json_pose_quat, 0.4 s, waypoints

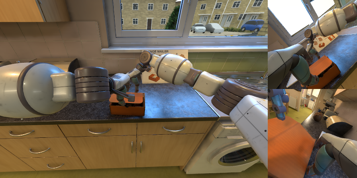R 813 31 71, -14 1 -99, 6 100 0, 46, tips 21 13 153, 21 103 154, 8 54 93. L 631 43 181, 34 -7 -94, -91 21 -35, 38, tips 22 -18 154, 22 -98 155, 8 -54 93. Base. Head 0 34. Camera 228 0 489, 83 0 -56, 0 -100 0
{"right": {"position": [0.813, 0.031, 0.071], "rotation": [0.070, -0.030, -0.997, -0.001], "gripper": 0.046, "thumb": [0.021, 0.013, 0.153], "index": [0.021, 0.103, 0.154], "middle": [0.008, 0.054, 0.093]}, "left": {"position": [0.631, 0.043, 0.181], "rotation": [0.113, -0.613, 0.770, -0.136], "gripper": 0.038, "thumb": [0.022, -0.018, 0.154], "index": [0.022, -0.098, 0.155], "middle": [0.008, -0.054, 0.093]}, "base": [0.000, 0.000, 0.000], "head": [-0.001, 0.593]}

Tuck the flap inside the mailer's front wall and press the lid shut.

{"right": {"position": [0.813, 0.031, 0.072], "thumb": [0.021, 0.012, 0.153]}, "left": {"position": [0.644, 0.043, 0.174], "rotation": [0.145, -0.607, 0.761, -0.177], "thumb": [0.022, -0.017, 0.154], "middle": [0.008, -0.054, 0.094]}, "head": [-0.003, 0.593]}
